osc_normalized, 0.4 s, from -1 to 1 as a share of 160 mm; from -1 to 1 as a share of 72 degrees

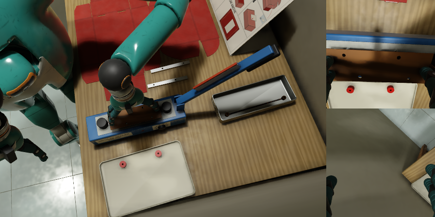R 391 -91 283, 20 -43 -88, -27 84 -48, 126, tips 0 -75 146, 12 74 147, -12 74 147. L 369 220 110, 5 1 -100, 37 93 2, 126, tips 0 69 147, 12 -76 146, -12 -76 146. Base. Camera 643 172 829, -30 17 -94, 58 81 -5

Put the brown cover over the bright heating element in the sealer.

[0.000, 0.000, 0.000, 0.000, 0.000, 0.000, -1.00, 0.000, 0.000, 0.000, 0.000, 0.000, 0.000, 0.000, 0.000, 0.000, -0.008, 0.009, -0.035, 0.001, -0.007, 0.000, -1.00, 0.000, 0.006, -0.005, 0.000, 0.000, 0.000, 0.000, 0.000, 0.000, 0.000, 0.000, 0.000]
